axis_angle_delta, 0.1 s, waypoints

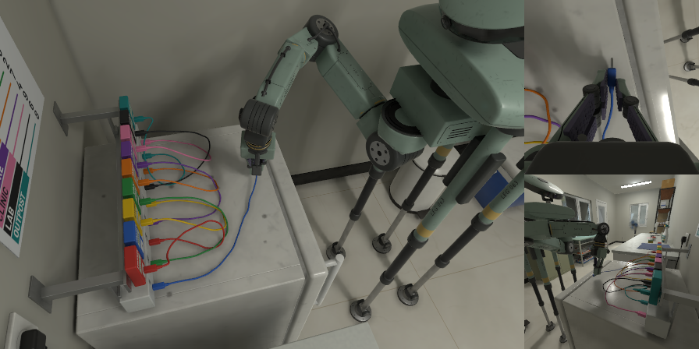R 573 -92 46, -7 -24 -97, -96 29 0, 11. Base. Camera 761 526 821, -20 -59 -78, -96 26 5

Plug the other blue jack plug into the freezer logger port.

position: 1.3 4.3 2.5; rotation: 0.00 0.00 1.00 21.3; gripper: 0.0
base: 0.0 0.0 0.0
